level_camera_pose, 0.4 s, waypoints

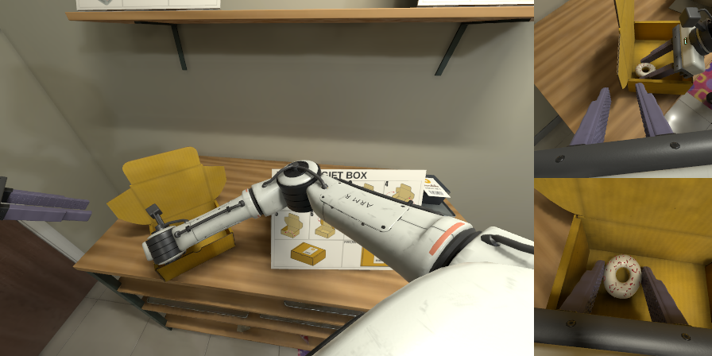R -295 532 350, -35 74 57, 86 0 52, 56. L -451 336 293, 50 72 48, 69 0 -72, 39. Base. Head -29 39. Camera 1376, 0 63 78, 100 0 0
R426633337465574557586500552056 L387584323550572548569500428039 B500500500 E500500

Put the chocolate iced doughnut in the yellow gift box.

R426633337465575557585500552076 L387584323550572548570500428039
